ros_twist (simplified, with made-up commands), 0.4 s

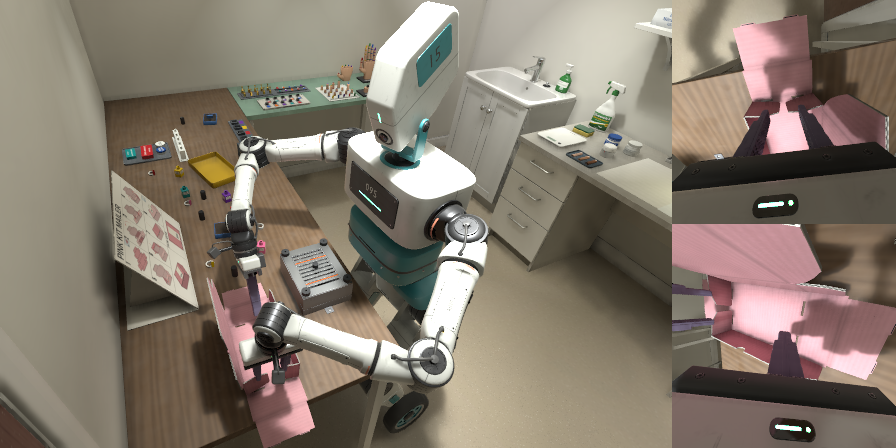R 465 -38 54, 7 49 -87, -12 -86 -49, 0. L 510 156 73, -2 -19 -98, 99 -13 1, 53. Base. Camera 675 640 953, -43 -64 -64, -85 52 5

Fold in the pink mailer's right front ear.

right_twist: {linear: {x: -0.100, y: -0.191, z: 0.020}, angular: {x: -0.04, y: 0.00, z: -0.01}}
right_gripper: {position: 0.000}
left_twist: {linear: {x: 0.000, y: 0.000, z: 0.000}, angular: {x: 0.00, y: 0.00, z: 0.00}}
left_gripper: {position: 0.055}
cmd_vel: {linear: {x: 0.000, y: 0.000}, angular: {z: 0.000}}
